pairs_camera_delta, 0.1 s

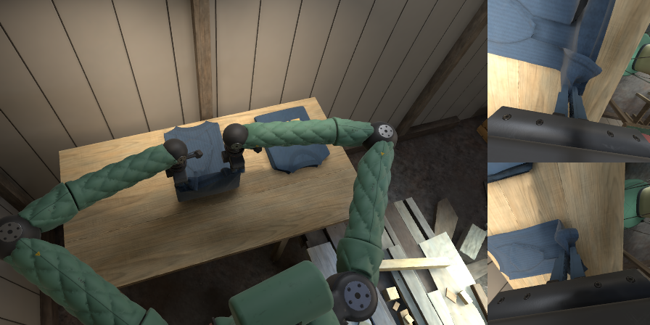R -40 21 1369, -6 52 85, 29 82 -49, 7. L -240 74 1348, -5 52 85, 30 82 -49, 5. Base. Camera 1430, 5 -52 -85

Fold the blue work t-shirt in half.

R: position x=-7 y=-27 z=+3 rotation rx=+0.0 ry=+0.0 rz=-0.1 grip=-1 | L: position x=-6 y=-26 z=+3 rotation rx=+0.0 ry=-0.1 rz=+0.7 grip=-5 | base forward=+0 left=+0 turn_left=+0.0
